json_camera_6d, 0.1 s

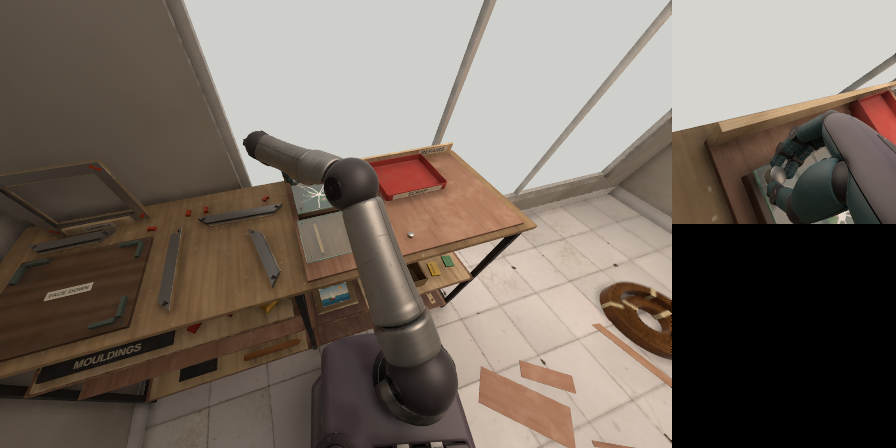R -155 -162 842, 0 63 77, 59 -62 51, 10, tips 16 34 123, 24 61 124, 6 58 123, -10 41 57, -22 41 52. Base. Camera 613, 0 -64 -77
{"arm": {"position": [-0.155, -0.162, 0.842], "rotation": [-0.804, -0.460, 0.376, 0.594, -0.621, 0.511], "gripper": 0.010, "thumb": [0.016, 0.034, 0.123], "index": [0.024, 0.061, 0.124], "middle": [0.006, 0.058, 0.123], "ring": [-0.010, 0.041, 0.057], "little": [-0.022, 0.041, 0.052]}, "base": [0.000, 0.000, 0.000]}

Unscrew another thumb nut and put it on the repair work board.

{"arm": {"position": [-0.155, -0.159, 0.842], "rotation": [-1.000, 0.008, -0.010, -0.012, -0.769, 0.639], "gripper": 0.000, "thumb": [0.017, 0.058, 0.114], "index": [0.022, 0.050, 0.121], "middle": [0.006, 0.052, 0.120], "ring": [-0.010, 0.042, 0.057], "little": [-0.021, 0.041, 0.051]}, "base": [0.000, 0.000, 0.000]}
